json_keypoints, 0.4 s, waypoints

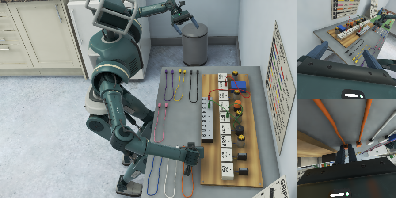R 419 -360 16, -3 74 -67, -100 -4 0, 12. L 391 377 225, 53 -76 -39, -82 -57 1, 110. Base. Camera 474 -1379 1293, -16 72 -67, 99 12 -11
{"right": {"points": [423.2, -449.3, 95.8, 435.4, -359.5, 15.5, 403.5, -360.7, 15.6]}, "left": {"points": [327.9, 467.4, 271.6, 337.7, 339.5, 225.0, 444.2, 413.9, 224.3]}, "base": [0.0, 0.0, 0.000]}

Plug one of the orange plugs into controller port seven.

{"right": {"points": [430.4, -400.4, 185.2, 441.1, -336.1, 83.9, 422.3, -342.1, 80.1]}, "left": {"points": [327.9, 467.5, 271.4, 337.6, 339.6, 224.8, 444.2, 414.0, 224.2]}}
